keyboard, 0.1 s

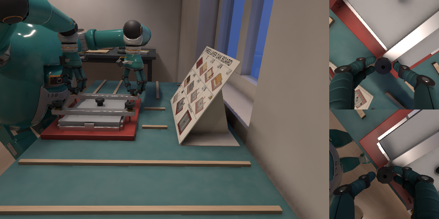R -361 266 889, 0 100 0, 88 0 -48, 36, tips 0 -27 145, 12 26 146, -12 27 147. L -119 267 897, 0 100 0, -76 0 65, 37, tips 0 27 145, 12 -26 146, -12 -27 147. Base. Camera 1178, 1 36 93, 100 -4 0

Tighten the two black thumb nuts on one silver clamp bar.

R> d1 f1 q12 z2 L> a1 f1 q12
